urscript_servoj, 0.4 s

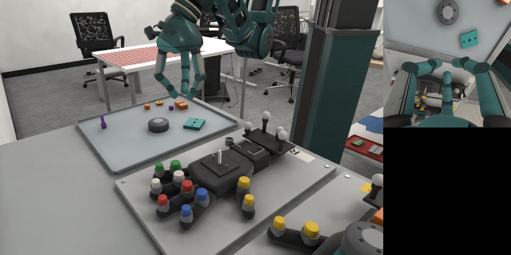R joints -59 11 124 -19 -99 -159, 302 296 131, -1 0 -100, -88 -47 1, 23, tips 0 -20 152, 17 10 152, -17 10 153. Torso joints 717. Base. Camera 211 845 332, 12 -88 -47, -99 -12 -3
servoj([-1.0221, 0.1879, 2.1652, -0.3310, -1.7228, -2.7715])
rq_move(216)
set_thumb([0.000, -0.020, 0.152])
set_index([0.017, 0.010, 0.152])
set_middle([-0.017, 0.010, 0.153])
set_torso([0.717])
set_base([0.000, 0.000, 0.0000])

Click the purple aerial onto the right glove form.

servoj([-0.8013, 0.2773, 1.9415, -0.2906, -1.5752, -2.7781])
set_index([0.017, 0.010, 0.153])
set_middle([-0.017, 0.009, 0.153])
set_base([0.000, 0.000, 0.0003])
